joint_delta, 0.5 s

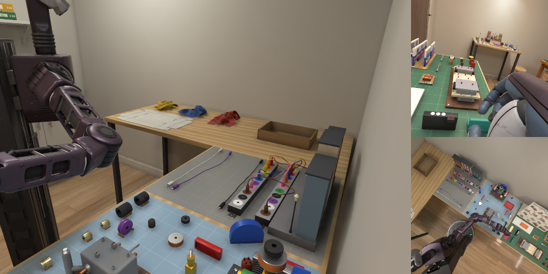R joints 48 51 108 86 -69 -44 41, -88 -734 177, -13 -53 -84, -95 -17 26, 8, tips 14 25 90, 15 54 92, 5 36 62, -8 34 55, -18 32 50. Torso joints 663. Base. Camera 216 -1046 490, 36 86 -35, 93 -38 3

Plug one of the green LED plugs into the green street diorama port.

R494501538486513512499499t500500500i500500500m500500500r500500500l500500500 B500500500
